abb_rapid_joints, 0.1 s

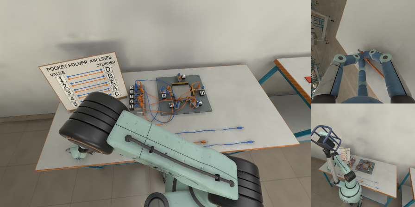R joints -67 59 98 146 24 11, 174 649 830, -1 71 -71, 1 -71 -71, 2, tips 0 -6 142, 10 2 144, -10 2 144. Torso joints 315. Base. Head -5 60. Camera 35 205 1551, 50 -4 -87, -9 -100 0
MoveAbsJ [-67.3,58.7,98.2,146.4,24.2,11.3], vmax, fine, tool0;
g_MoveTo 1.7;
Set_thumb [0.0,-5.8,142.1];
Set_index [10.1,2.3,143.8];
Set_middle [-10.1,2.0,143.9];
Set_torso [315.3];
Set_base [0.0,0.0,0.0];
Set_head [-5.0,59.9];

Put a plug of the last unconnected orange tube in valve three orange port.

MoveAbsJ [-65.9,51.9,101.9,133.4,18.2,23.8], vmax, fine, tool0;
g_MoveTo 0.0;
Set_thumb [0.0,-0.2,139.0];
Set_index [-6.6,-3.6,133.8];
Set_middle [6.6,-4.2,133.8];
Set_base [0.0,0.2,0.0];
